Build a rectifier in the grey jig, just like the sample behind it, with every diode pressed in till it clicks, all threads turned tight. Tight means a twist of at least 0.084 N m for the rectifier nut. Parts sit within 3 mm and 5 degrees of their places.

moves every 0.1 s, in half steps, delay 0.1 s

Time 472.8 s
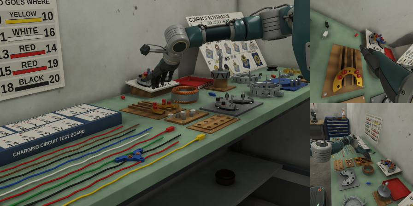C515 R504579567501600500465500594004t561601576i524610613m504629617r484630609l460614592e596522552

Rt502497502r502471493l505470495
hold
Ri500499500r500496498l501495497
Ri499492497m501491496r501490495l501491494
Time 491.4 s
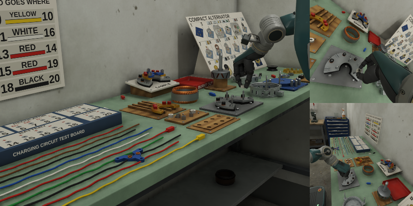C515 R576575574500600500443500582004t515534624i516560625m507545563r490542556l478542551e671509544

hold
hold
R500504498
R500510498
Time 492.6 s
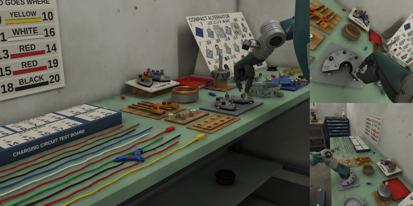C515 R576579574500600500442500582004t516534624i516560625m507545563r490542556l478542551e671509544

R500512498
R502512498
hold
hold
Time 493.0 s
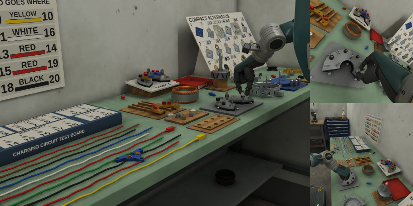C515 R577582574500600500442500582004t516534624i516560625m507545563r490542556l478542551e670510544

hold
R500506498
R500514498
R500518496
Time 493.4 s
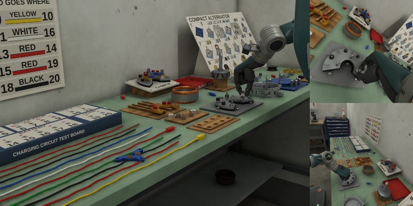C515 R577583574500600500442500582004t516534624i516560625m507545563r490542556l478542551e670510544

R500514496
hold
Rt501509497i501493498
Rt500503499i500497499
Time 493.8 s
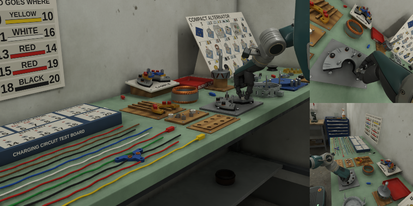C515 R577585574500600500442500582004t516534624i516561625m507545563r490542556l478542551e670510545

R500500498t500499500i500501500
Rt500498500i500501500
Rt500498500i500502500
Rt500498500
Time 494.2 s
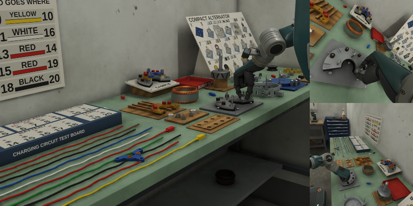C515 R577585574500600500442500582007t516532624i515562625m507545563r490542556l478542551e669511545

Rt500498500i500503500
Ri499503500
Ri499504500
hold
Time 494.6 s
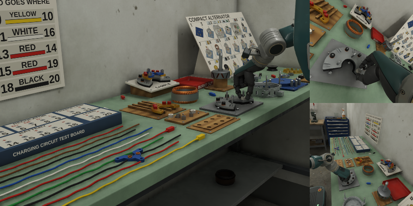C515 R577585574500600500442500582010t515530624i515565625m507545563r490542556l478542551e669511545

Ri500502500
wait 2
R500480496
R498460496t500497500i500502501m500499502r500499502l500499501
R494442494500496500500i500501500m500499506r500499504l500498504
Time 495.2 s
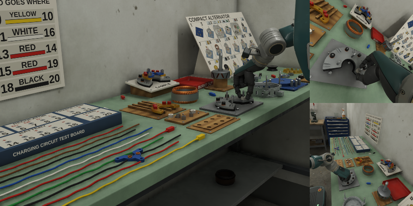C515 R577584574500600500442500582011t515530624i515566625m507545563r490542556l478542551e670510544

R483438489500488500500l500499503
R459458476500472500500m500500506r500499507l501499505
R434482463500456500500r500499505
R422496458500448500500m499501504r500499505l500500503e459508526
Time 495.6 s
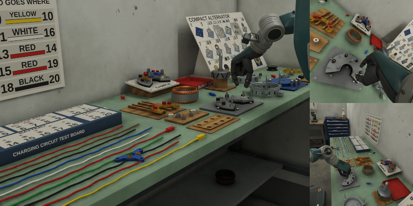C515 R571573571500600500431500573014t515527624i515568625m507544569r490541562l478540556e667510546

R422500456500446500500m499500502r500500502l500500502e451506527
R422498456500446502500m500500502r500500502e447510525
R422498454500446502500m500500502e441512525
R420500454500446502500m500500502l501500501e437510525
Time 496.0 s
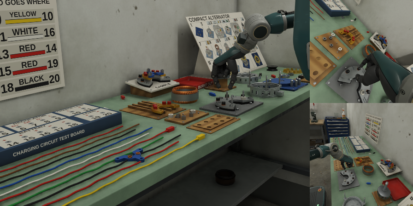C515 R555573563501600500411501545014t515527624i515568625m506544572r490540566l478540558e659511550

R420500456500446500500
R426504458500446500500
R432510459500448502500
R446528467500460502500
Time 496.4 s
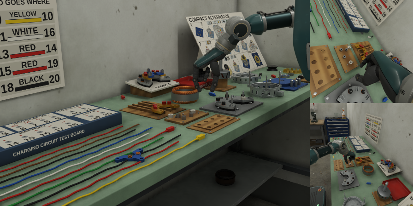C515 R538573555501600500400501506014t515527624i515568625m506543574r490540566l479540559e644514556

R461542476500474500500
R479546485500488500500
R492538492
R500520496
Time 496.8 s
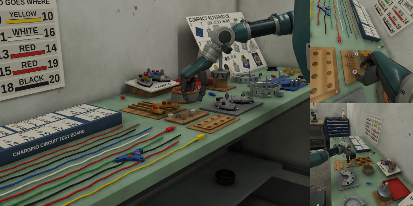C515 R529582550501600500401501485014t515527624i515568625m506543574r490540566l479540559e633519557

R500506496
hold
hold
R500508498
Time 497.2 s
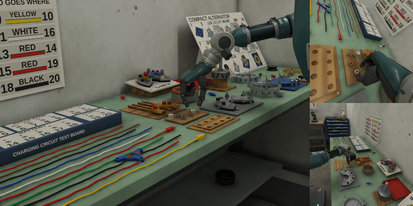C515 R529584549500600500401500485014t515527624i515568625m506543574r490540566l479540559e633519557

R500520498
R500524498
R500520496e496502500
R500512496
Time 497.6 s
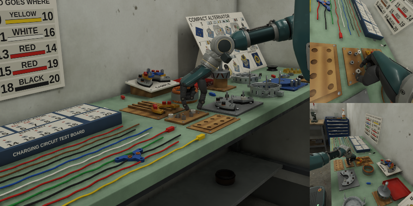C515 R529587550500600500401500485014t515527624i515568625m506543574r490540566l479540559e632521557

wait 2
Rt500503499i500499500r500500499
Rt500507498i501495499m500500498r500500498l500500499
Rt500511497i501490498m500500497r500500497l500500497
Rm500500497r500500497
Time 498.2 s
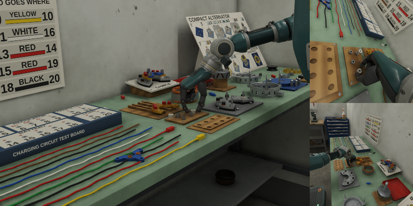C515 R529589550500600500401500485008t515531623i516565624m506543573r490540565l479540559e632521557

Rt501506499m500500497r500500497l501501498
Rt501506499i501495499m500500497r500500497l501501498
Ri501494499m500500497r500500497l501501498
Rt500507499m500500497r500500497l500500498
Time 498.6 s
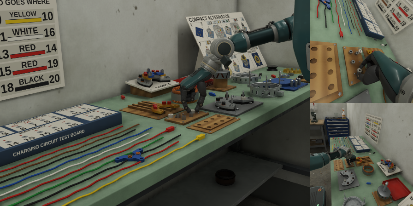C515 R529589550500600500401500485004t516534623i516562624m506544569r490540562l479540556e632520557

Ri500493498m500500497r500501497l500500498
Ri501492498m500500497l500500498
Rt501508498i501491498m500500497r500501498l500501498
R502496498m500501498r500501498l500501498
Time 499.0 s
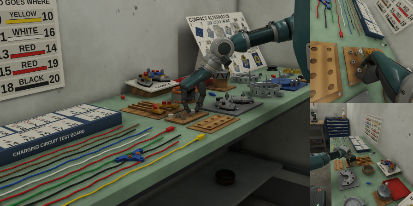C515 R529589550500600500401500485003t515535623i516562624m506544565r490541559l479541553e632520557

R502484498
R502468498t501510497m500501499r500501499
R506448502
R516436509
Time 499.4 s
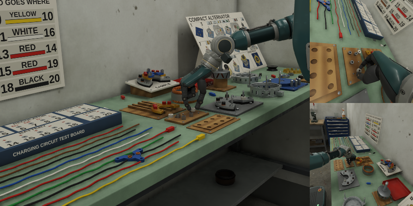C515 R529584550500600500401500485000t516540622i516556623m507545563r490542557l478542551e633518557

R537440526500506500500i500497499r499501499
R558454541500512500500t499493503i499505502m500499512r500498510l501497508
R571476552500514500500t499496503i499503502r500498510
R575492554500514500500i499502502
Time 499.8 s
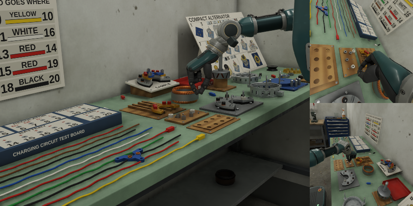C515 R539573557500600500400500491000t516540623i516557624m507543569r490540561l479540555e645514555

R575500556500514498500t500502501i500498501
R571500552500512498500t500504500i501496500
R542498530500508500500t500505500i501495500
Ri501495500
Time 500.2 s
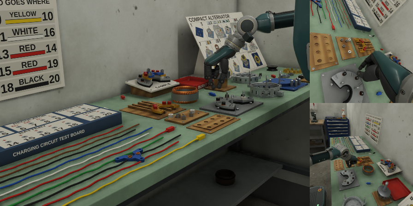C515 R554573569500600500400500500000t515540624i516556626m507544575r490540566l479539559e657512551

R498500496t500502499i500498499
Rt501507498i501493498m500500498r500500499
Rt500509497i501491497m500500497r500500497l500500497
R500498496t500506499i500495499r500500498l501500498
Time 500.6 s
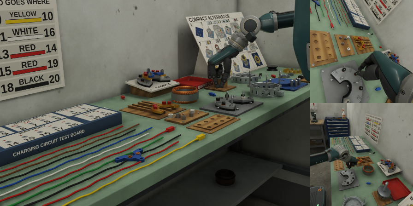C515 R554573569500600500400500501000t515542624i517554626m507544574r490540566l479539559e657512551

R489498489500490500500t500501499i500498499
R475498477500478500500t500493500i499506500m500500501r500500501l500500501
R458500466500464500500t500486500i499512500m500500502r500500502l500500502
R446500459500454500500t500485500i499513500
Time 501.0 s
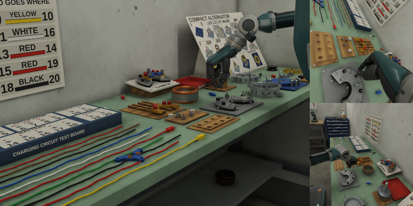C515 R551573566500600500401500490000t515539624i516556626m507544572r490540564l479539558e651514553

R440500453500448500500t500490500
R440500453500446500500
R444502455500446500500
R448508459500448502500
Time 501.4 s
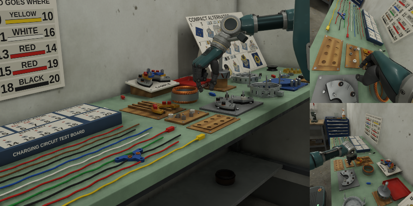C515 R538573557500600500412500453013t515527624i515567626m507544574r490540566l479539559e635518557

R456524464500458502500e432516503
R467538472500472500500
R479540481502486500500
R491538490
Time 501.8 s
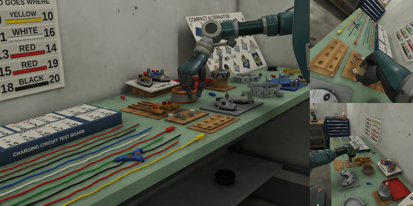C515 R530578551500600500427500432014t515527624i515567626m507544574r490540566l479539559e625521557

R498522496
hold
R500500498500500500500
hold
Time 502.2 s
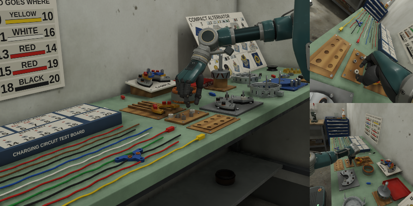C515 R528584550500600500428500431014t515527624i515567626m507544574r490540566l479539559e623523557

hold
R500506496
R500518496
R500524496
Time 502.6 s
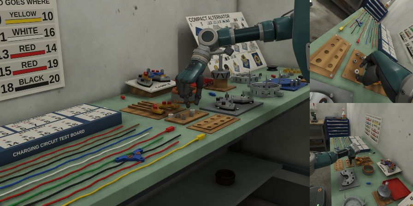C515 R528585550500600500428500431014t515527624i515567626m507544574r490540566l479539559e623524556

R502522496
R502514496
R500504498
hold
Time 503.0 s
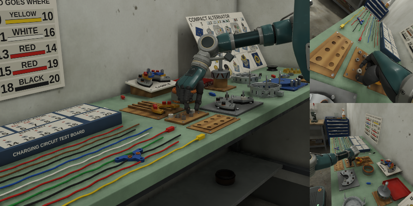C515 R528589550500600500428500431014t515527624i515567626m507544574r490540566l479539559e622526556

Rt500502500i499497500
Rt500505500i500494500
Rt500505500i500494500
Rt500505500i501493500
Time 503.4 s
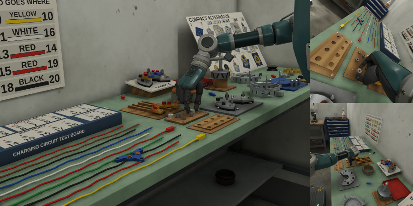C515 R528589550500600500428500431008t515530624i515563626m507544574r490540566l479539559e622526556

Rt500504500i501493500
Rt500504500i501492499
Rt500504499i501494498
Rt501509497i502491496m500500498r500500498l500501499
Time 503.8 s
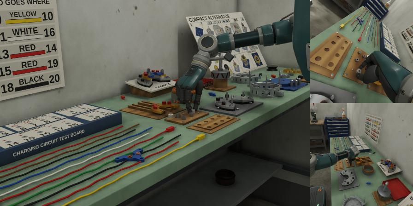C515 R528589550500600500428500431005t515531625i516559626m507544574r490540566l479539559e622526556

Rt501513495i502488495m500500497r500500497l500500497
Rm500500497
Rt501512496m500500497r500500497l501500497
Rm500500497r500500497
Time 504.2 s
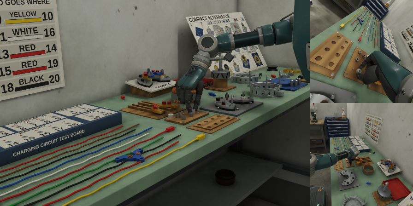C515 R528589550500600500428500431004t515532624i516559625m507544571r490540563l479539556e622526556

Rm500500497l501501498
Rm500500497r500500497l500500498
R500484498
R502464498m500500497r500501497l500500498
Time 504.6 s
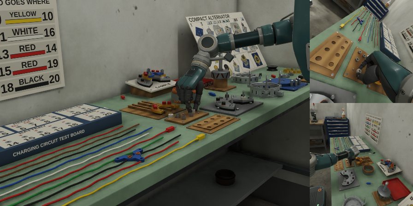C515 R528589550500600500428500431004t515532624i516559625m507544567r490540560l479539554e622526556

R512440505
R527426515t502512497m500500497l500501499e528466507
R550438533500502500500r499501499l500501499e548468504
R573462550e560478499
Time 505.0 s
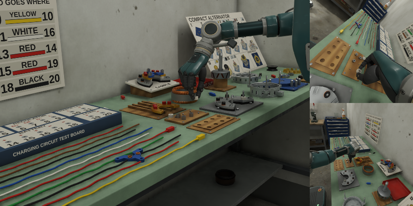C515 R532576553500600500428500431004t515532624i516559625m507544564r490541557l479540552e626521557

R587484562500502500500e566486495
R589496563500504500500m500501499r500501499l500501499
R583500558
R575500552500502498500
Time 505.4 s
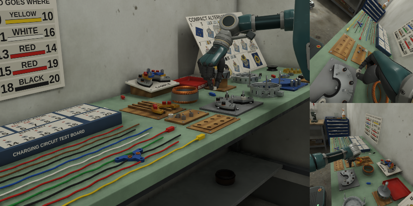C515 R553573568499600500426500433005t515532624i516559625m507545563r490542556l478541551e643517555

R556506537
R533516522
R514514507
hold
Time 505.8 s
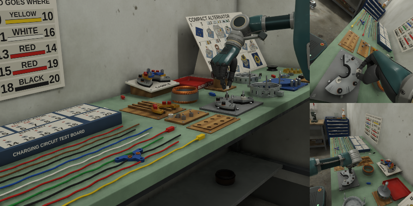C515 R561575574500600500426500433005t515532624i516559625m507545563r490542556l478541551e647517554

hold
hold
R500504500500502500500
R500510502
R500514500
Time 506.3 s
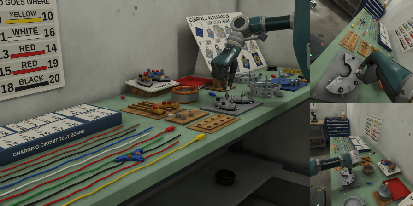C515 R561576574500600500425500434005t515532624i516559625m507545563r490542556l478541551e647517554

R498512498
hold
hold
hold
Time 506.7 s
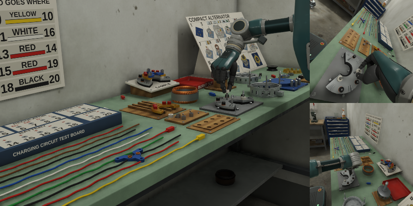C515 R561578574500600500425500434005t516532624i516559625m507545563r490542556l478541551e647518554

R502506498
R500512498
R500514498
R500510498
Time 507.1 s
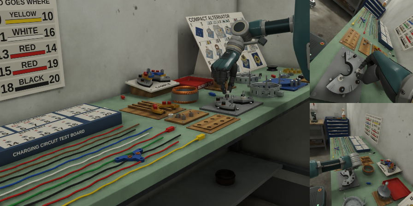C515 R561580575500600500425500434005t516532624i516559625m507545563r490542556l478541551e646519554

R500506496
hold
hold
hold
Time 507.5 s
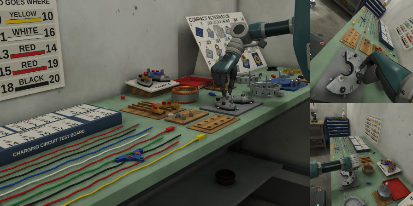C515 R561582574500600500425500434005t516532624i516559625m507545563r490542556l478541551e646519554

R500506498
R500514498
R500516498
R500514498
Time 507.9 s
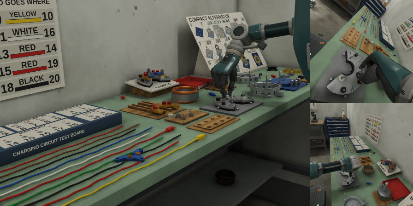C515 R561584575500600500425500434005t516532624i516559625m507545563r490542556l478541551e646520554

hold
Rt500509498i502491498r500501500
Rt500503499i501497499
Rt500499500i500501500r500499500
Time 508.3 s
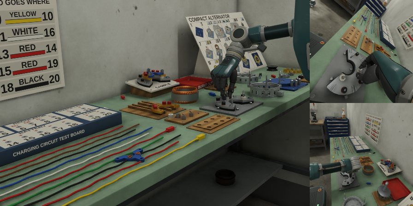C515 R561585575500600500425500434005t516532624i516559626m507545563r490543556l478541551e646520554

Rt500499500r500499500
Rt500498500i499502500
Rt500498500i499502500
Rt500496500i499504500
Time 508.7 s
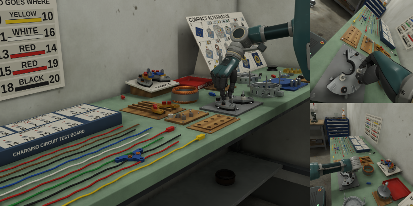C515 R561585575500600500425500434009t516530625i515561626m507545563r490542556l478541551e646520554

Rt500497500i499504500
Rt500499500i499504500
hold
hold
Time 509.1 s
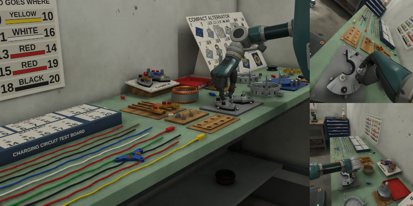C515 R561585575500600500425500434013t516528625i515565626m507545563r490542556l478541551e646520554

Ri500499500
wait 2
R502482496e502486502
R500464496t500499500i500502500m500500502r500500501l500499501
R492444492r500498503l500499503
R479436483500502500500t499499500m500499507r500499506
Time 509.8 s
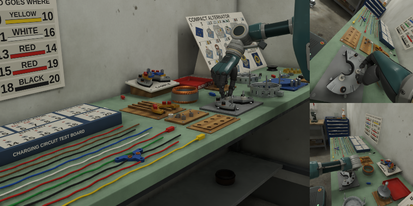C515 R561580574500600500425500434013t516527625i515566626m507545563r490542557l478541551e646517554

R454454464500506500500m500497506l501499506
R429482448500508500500m499499507r500500503l500500504
R417498438500510500500m499500505r500500502l500500502
R417498438500512500500r500500502l500500502
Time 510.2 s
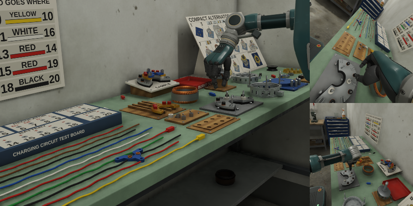C515 R550573567500600500422500437014t515527625i515567626m506543571r490540562l478540557e640517556

R419498438500512500500m500500502r500500502e446500509
R419498440502510500500r500500502
R417498438502510502500m500500501r500500502l501500501
R417500438500510502500
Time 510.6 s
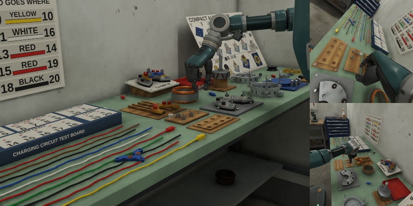C515 R534573556501600500418501443014t515527625i515567626m506543573r490540565l478540558e631517557

R419504440500512500500
R423510442500512500500l500499501e434502497
R438528453500508502500
R456544466502504502500
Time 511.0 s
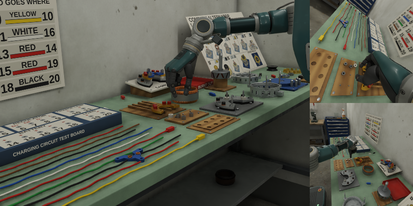C515 R515574542500600500413500450014t515527625i515567626m506543574r490540566l479539560e614519557

R479548481
R491536490
R500520496
hold
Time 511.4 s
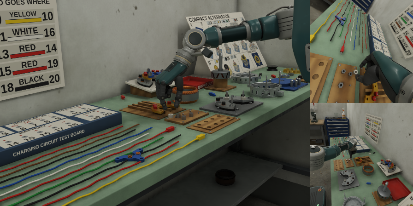C515 R510583539500600500413500451014t515527625i515567626m506543574r490540566l479539560e610523556

hold
hold
R500510498
R500520496
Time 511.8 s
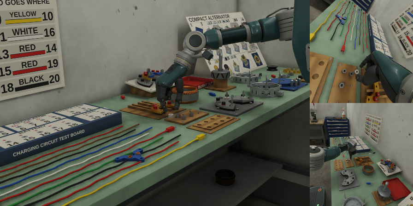C515 R510584539500600501413500451014t515527625i515567626m506543574r490540566l479539560e611523556

R500524496
R500520498500502500500
R500512498
R502504496500500500500
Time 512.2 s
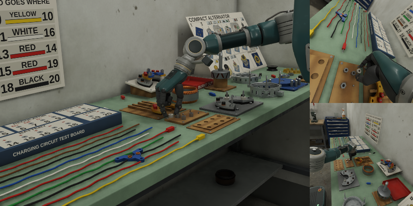C515 R510589539500600500412500452014t515527625i515567626m506543574r490540566l479539560e610526555

hold
Rt500503500i500496500
Rt500506500i501494500
R500500498i501493500
Rt500505500i501493500
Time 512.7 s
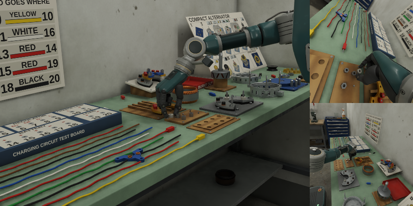C515 R510589539500600500412500452009t515530625i515564626m506543574r490540566l479539560e610526555

Rt500505500i500498499
Rt500505500
Rt500502499i501492498
Rt500505498i501486497m500500498r500500499l500501498
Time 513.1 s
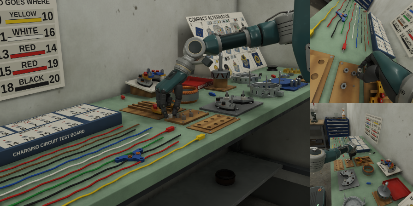C515 R510589539500600500412500452004t515535625i515564626m506543574r490540566l479539560e610526555

Rt501508496i503482495m500500497r500500497l501500497
Rt501510497i503483495m500500497l501500497
Rm500500497r500500497l501501497
Rm500500497r500500497l501500497
